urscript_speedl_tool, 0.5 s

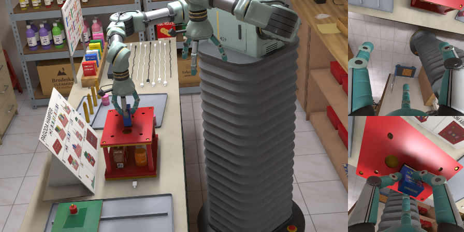R -257 905 1681, 0 100 0, -2 0 100, 27, tips 0 -19 145, 21 12 146, -19 11 146. L 38 659 1552, 0 100 0, -65 0 76, 142, tips 0 82 147, 71 -41 147, -71 -41 147. Base. Camera 1124, -4 49 87, 100 8 0

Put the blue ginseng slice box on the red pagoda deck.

speedl(in_tool([-0.001, 0.000, 0.016, 0.00, 0.00, 0.00]), a=5) # right
rq_move(233) # right
set_thumb([0.000, -0.002, 0.001]) # right
set_index([-0.002, 0.002, 0.000]) # right
set_middle([0.000, 0.000, 0.000]) # right
speedl(in_tool([0.000, -0.001, 0.000, 0.00, 0.00, 0.00]), a=5) # left
rq_move(0) # left
set_thumb([0.000, 0.000, 0.000]) # left
set_index([0.000, 0.000, 0.000]) # left
set_middle([0.000, 0.000, 0.000]) # left
set_base([0.000, 0.000, 0.000])
